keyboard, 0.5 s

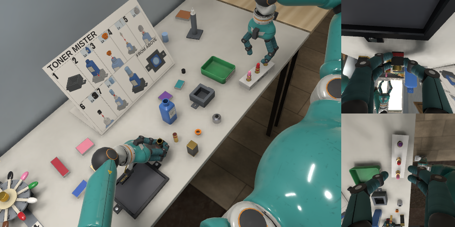R 200 748 761, -1 100 0, 76 0 -64, 42, tips 0 -30 146, 12 29 147, -12 29 146. L -158 842 483, 48 68 55, -76 1 65, 18, tips 0 17 145, 12 -19 146, -12 -19 146. Base. Camera 1665, -11 81 58, 99 14 0

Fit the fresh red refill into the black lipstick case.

R> d6 f20 w4 x1 L> x15
